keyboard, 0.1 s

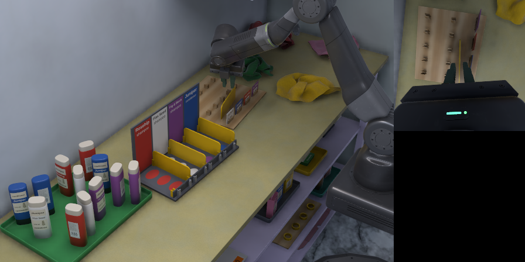R 113 1094 1826, 10 94 32, 96 0 -27, 17. Base. Camera 1212, 0 58 82, 100 0 0

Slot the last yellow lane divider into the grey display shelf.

> d1 f6 w1 e2
